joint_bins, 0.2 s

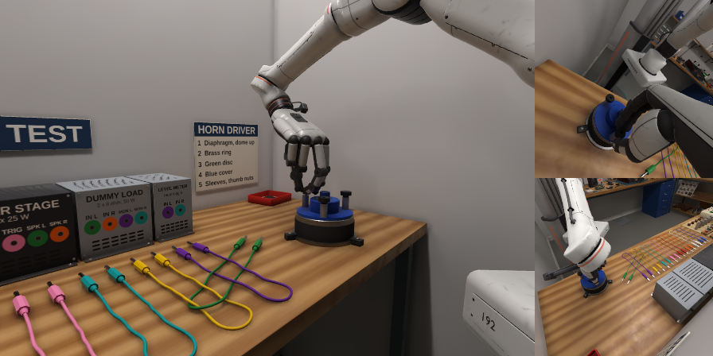R joints 55 46 63 -54 138 124, 356 -469 916, 2 0 -100, -61 79 -1, 23, tips 21 43 177, 34 86 178, 9 87 177, -15 61 80, -31 59 73. Torso joints 465. Base. Camera 422 260 1038, 4 -99 -14, -100 -4 0

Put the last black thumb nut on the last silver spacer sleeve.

113 113 153 112 93 88 60 128 127 128 128 132 128 128 131 129 128 126 133 128 127 132 128 128 128 128
